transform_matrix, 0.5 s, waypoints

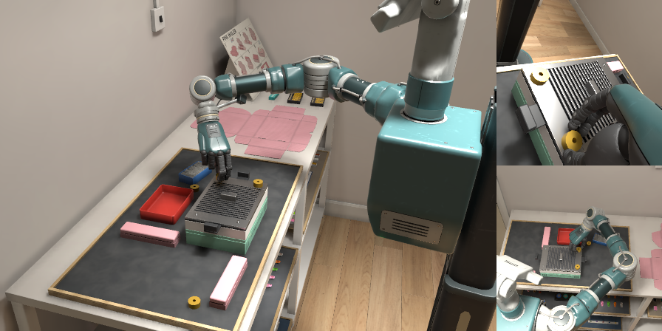R 532 -135 115, -1 -1 -100, -68 73 0, 23, tips 15 26 125, 24 63 125, 6 64 125, -10 43 56, -22 41 51. Base. Camera 21 855 743, 35 -81 -48, -91 -41 2
matrix: -0.730 -0.683 -0.010 0.532 -0.683 0.730 -0.012 -0.135 0.016 -0.002 -1.000 0.115; gripper: 0.023; thumb: 0.015 0.026 0.125; index: 0.024 0.063 0.125; middle: 0.006 0.064 0.125; ring: -0.010 0.043 0.056; little: -0.022 0.041 0.051
base: 0.000 0.000 0.000

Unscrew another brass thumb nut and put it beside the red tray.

matrix: -0.946 0.323 -0.013 0.532 0.323 0.946 -0.007 -0.134 0.010 -0.011 -1.000 0.117; gripper: 0.041; thumb: 0.015 0.019 0.124; index: 0.023 0.075 0.125; middle: 0.006 0.074 0.125; ring: -0.010 0.041 0.061; little: -0.021 0.039 0.056
base: 0.000 0.000 -0.001
